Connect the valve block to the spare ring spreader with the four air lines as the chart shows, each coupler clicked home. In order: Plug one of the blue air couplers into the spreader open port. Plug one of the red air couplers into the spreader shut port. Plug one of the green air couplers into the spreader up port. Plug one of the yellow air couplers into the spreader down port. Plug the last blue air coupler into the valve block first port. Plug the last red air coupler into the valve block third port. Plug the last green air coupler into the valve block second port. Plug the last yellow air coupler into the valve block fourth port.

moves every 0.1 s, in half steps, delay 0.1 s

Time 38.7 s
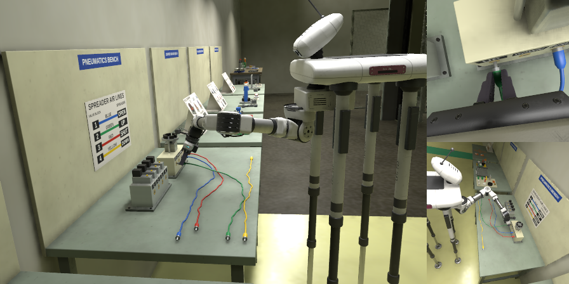C515 R453637668458591505514501599015e511567582

R488498503
R486498504e498496505
R484500503e498496505
R482500503
R480500504
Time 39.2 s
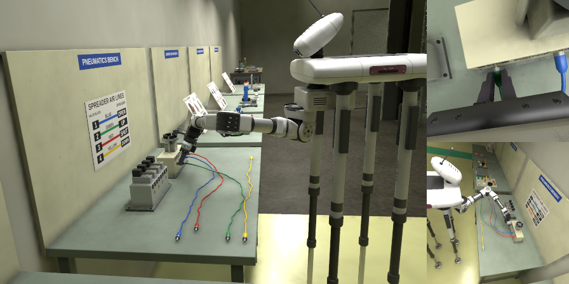C515 R451637668459591505514501599015e511567584

R478500505
R482500503
R482500503
hold
R484500503
R488500503
R494500502
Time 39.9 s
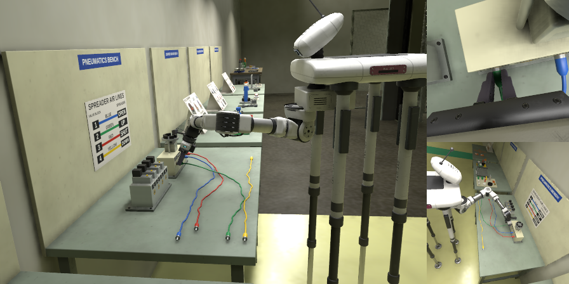C515 R451637668459591505514501599015e510568584

R498500501
R504500500
R506500499
hold
hold
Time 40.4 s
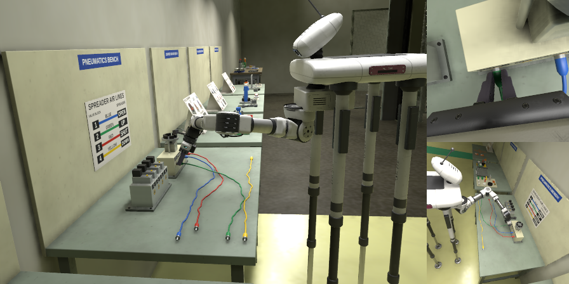C515 R451637668457590506514501599015e511568583

hold
R500498500500500500500
hold
hold
hold
R502500499500500500520
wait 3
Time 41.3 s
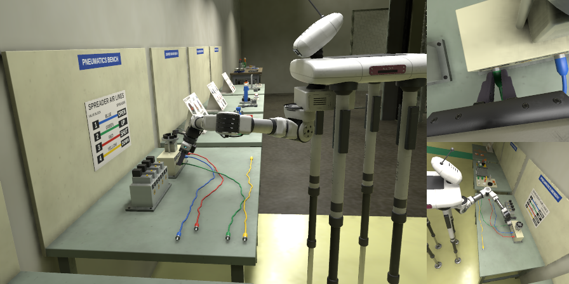C515 R451637668457590506514500599015e511568583

hold
hold
R503498501
R513492499
R527482502499502498500
